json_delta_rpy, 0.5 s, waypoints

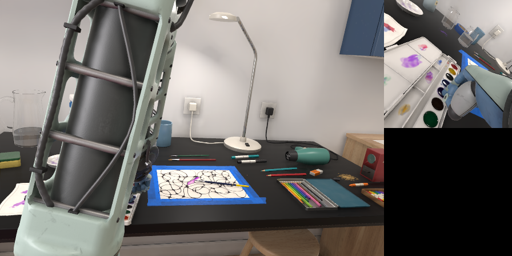R 626 169 21, -4 5 -100, 83 55 0, 0, tips 18 37 67, 14 45 106, 5 36 63, -9 34 56, -19 32 50. Camera 132 -314 430, 82 51 -27, 55 -83 10

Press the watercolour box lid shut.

{"arm": {"position": {"x": -4.8, "y": 6.8, "z": 17.5}, "rotation": {"roll": -3.3, "pitch": -1.5, "yaw": 0.0}, "thumb": {"thumb_x": 0.7, "thumb_y": -0.3, "thumb_z": 0.2}, "index": {"index_x": 0.0, "index_y": -1.7, "index_z": -0.7}, "middle": {"middle_x": -0.1, "middle_y": 0.5, "middle_z": 0.6}, "ring": {"ring_x": 0.0, "ring_y": 0.0, "ring_z": -0.1}, "little": {"little_x": 0.0, "little_y": 0.0, "little_z": -0.1}}}
